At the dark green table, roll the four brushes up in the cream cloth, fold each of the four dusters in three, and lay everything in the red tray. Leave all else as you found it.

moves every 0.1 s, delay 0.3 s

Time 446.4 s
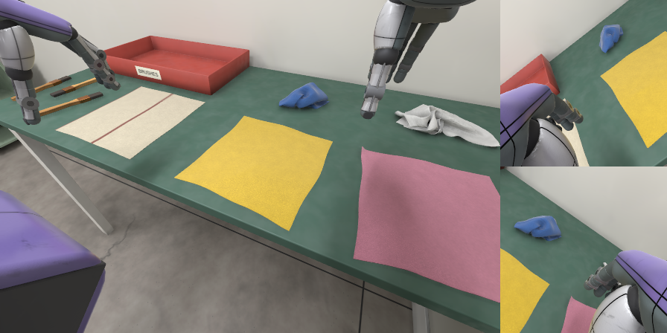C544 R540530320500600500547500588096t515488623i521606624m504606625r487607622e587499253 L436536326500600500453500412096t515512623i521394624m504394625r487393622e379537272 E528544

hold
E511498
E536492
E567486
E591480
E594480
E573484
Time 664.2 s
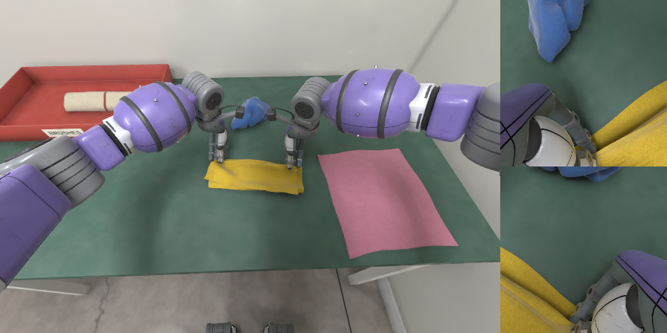C556 R528629341495586449509551585000t515540624i521551626m504548625r487547621e581547297 L478629346495586448492448415000t517456624i522442626m503454623r487453621e429567293 E500556

hold
hold
hold
hold
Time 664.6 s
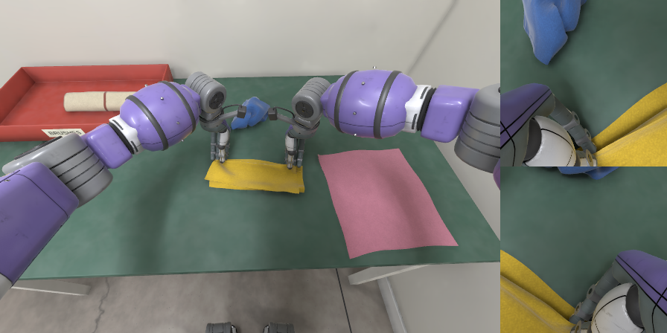C556 R528631342495585448509553585000t515540624i521551626m504548625r487547621e579548298 L478631347495585447492447416000t517456624i522442626m503454623r487453621e432567294 E500556

Rt505535481i497477489m501491495r500501500 Lt503467482i498523490m502505497r500499501
Rt502518491i499491495m501501498r499508501 L500499501501500500500t500485492i498512495m501497499r499492501
R501499501501500500500t501497498i500509500m500512500r500515500 L500498501502500499500t499507499i500499498m500487501r500486501
Rt500489500i499511500m501514501r500514500 Lt498516501i501495499m500483502r500489500
R500499501501500500500t500486501i499513499m501515501 L500499500501500500500t497518501i501494499m501484502r501492499
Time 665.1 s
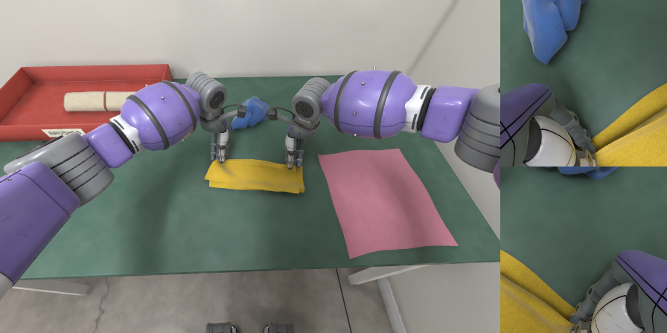C556 R528631342495585448509552585000t515541624i522552626m502548624r487550622e579548298 L478631347495585447492447416000t517455624i520441626m503452623r487450622e432567294 E500556

Rt500490502i499508500m501508501r500505500 L501499501501500500500t498511501i500495501m501492501r500494499
R500499500501500500500t500497501i500502500m501503500r500502500 L501499501502500500500t500503500m501498500r500496500
R500499500m500499500 L500499501m500501500
L500499500
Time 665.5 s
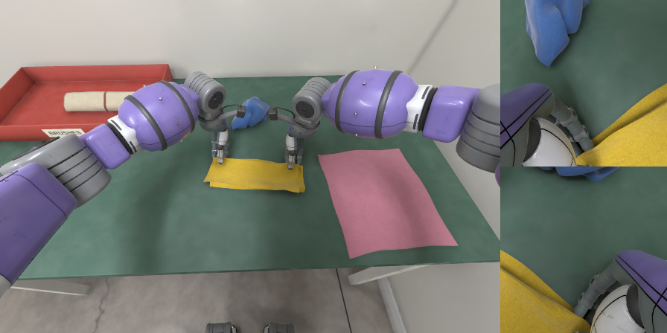C556 R528630343495586449509551585019t515530624i521564625m504564625r487563622e580548298 L478630348495586449491449415019t515470624i521437625m504435625r488438621e431567294 E500556

hold
hold
hold
R500500503503499500500 L501500503502500500500
R501499506505499500500 L501499506505499499500
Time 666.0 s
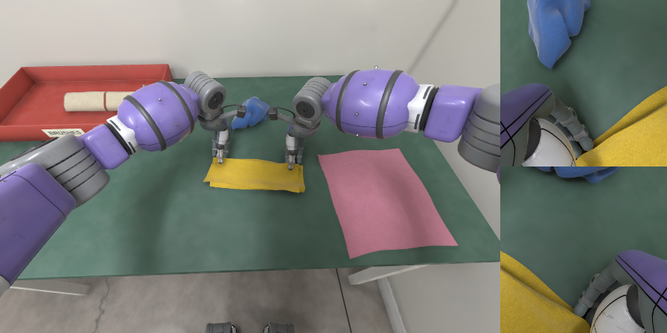C556 R528630343495586450509551586020t515529625i521564626m504564625r487565622e580547297 L479630348495587450491450414021t515471624i521436626m504435625r487435622e430567293 E500556

R501498509508500499500 L501498508507499499500
R501496509509500499500 L501498509509500499500
R500495507510500499500 L501497507510500499500
R500494504511500499500 L500495504510500499500
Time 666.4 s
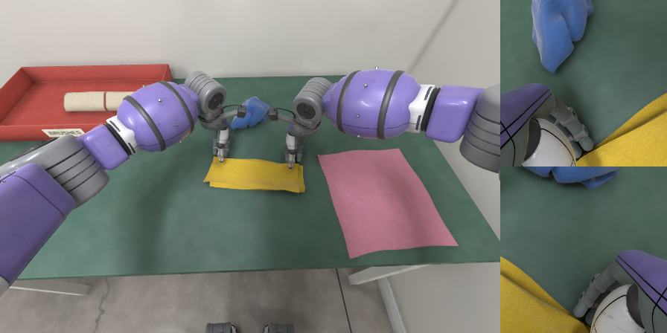C556 R529630344495588454508547588020t515529625i521564626m504564625r487565622e581547297 L479629350496589454492454412021t515471624i521436626m504435625r487435622e430567293 E500556

R500491502511500499500 L500491501510500499500
R500488501510500499500e510492497 L499488500511500499500
R500486500510500499500e509491498 L500487500510500499500e485497495
R500486499509500499500 L500487500509500499500
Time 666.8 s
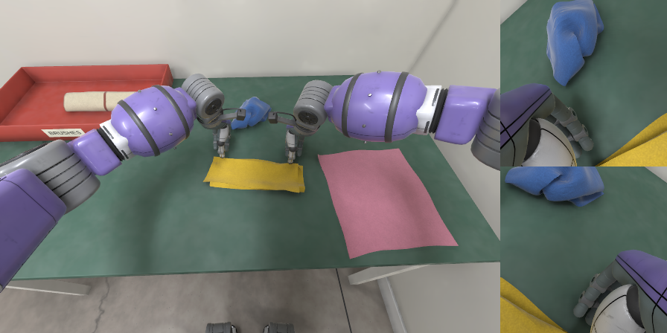C556 R529627348497595469509531595020t515529625i521564626m504564625r487565622e584546296 L479627353497595469491469406021t515471624i521436626m504435625r487435622e425568291 E500556

R500486499507500499500 L500486500507500500500
R500489499506500500500 L500488499506500500500
R500491500505500500500 L500490500504500499500
R500494500 L500494500503500499500
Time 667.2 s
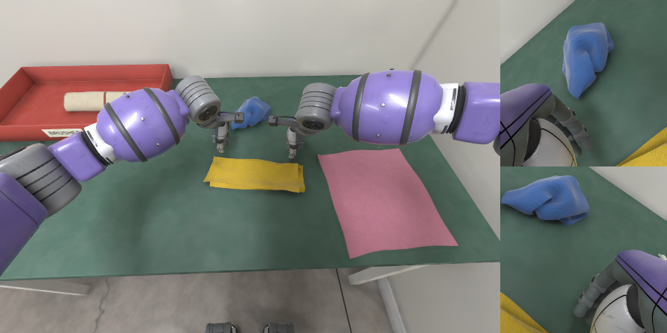C556 R529621348498598482509518598020t515529625i521564626m504564625r487565622e588542295 L479622353498598482491482402021t515471624i521436626m504435625r487435622e420567289 E500556

R500497500 L500497500
hold
hold
R499501496501500500500t500495500i500505500m500505500r500505500 L500501496501500500500t500505500i500495500m500495500r500495500
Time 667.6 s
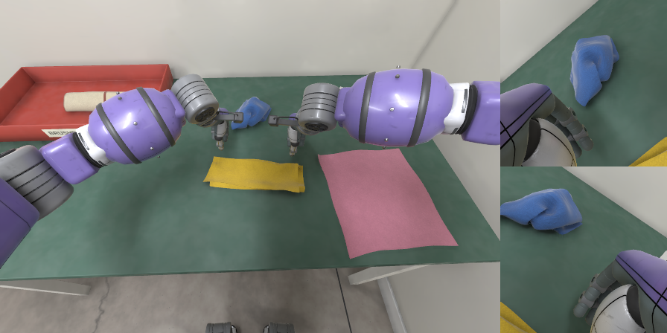C556 R529619348498599486509514599020t515529625i521564626m504564625r487565622e589542294 L479619353499599487491487401021t515471624i521436626m504435625r487435622e418567288 E500556

R499502493502500499500 L500502493502500500500
R499504489503500499500 L500504489503500500500
R498505487504500499500 L500505487504500500500
R498508486505500499500 L500507487504500500500
R499509488505500500500 L500508488504500500500
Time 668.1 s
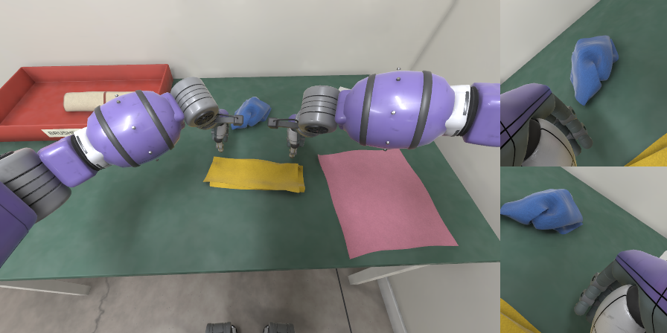C556 R529619346499599488509512599029t515525625i521569626m504568625r487569622e590543293 L479619351499599488491488401029t515475624i521431626m504431625r487431622e416568286 E500556

R499511489504500500500e502506497 L501510489504500500500
R499511491504500500500 L501512490504501500500
R498513493503500500500 L500514492
R498514494502500500500 L500514494502500500500
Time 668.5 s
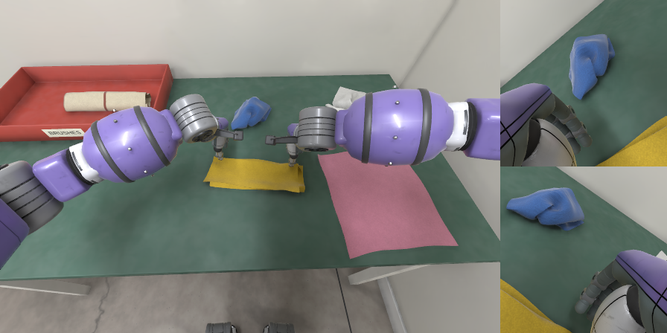C556 R528622342500600494509506599030t515524625i521569626m504569625r487570622e591545292 L479622347499600494491494401030t515476624i521431626m504431625r487430622e414570283 E500556

R499513496 L501513496
R500512497501500499500 L501511498502500499500
R500509499 L500509499
R500506499501500500500 L499507499
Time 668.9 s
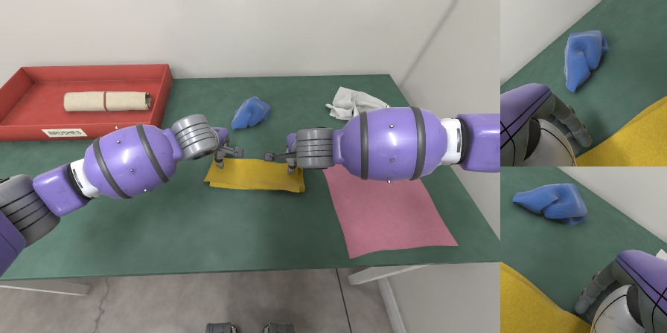C556 R527627339500600499509501600030t515524625i521569626m504569625r487570622e591549291 L479627344499600498490498401030t515476624i521431626m504431625r487430622e413573280 E500556

R500503500 L500503500
hold
hold
hold
